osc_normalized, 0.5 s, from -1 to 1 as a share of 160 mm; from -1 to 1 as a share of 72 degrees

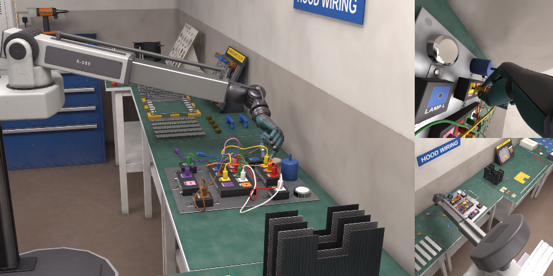R 811 -289 71, -48 -57 -67, 80 -60 -6, 0, tips 15 45 122, 15 67 123, 6 33 71, -8 28 64, -17 31 56. Base. Camera 382 -1828 678, 14 93 -33, 99 -15 0

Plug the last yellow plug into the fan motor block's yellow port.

[-0.003, 0.019, -0.019, 0.000, 0.000, 0.000, 1.00, 0.007, -0.004, 0.004, 0.000, 0.000, 0.000, 0.000, 0.000, 0.000, 0.000, 0.000, 0.000, 0.000, 0.000, 0.000, 0.000, 0.000, 0.000]
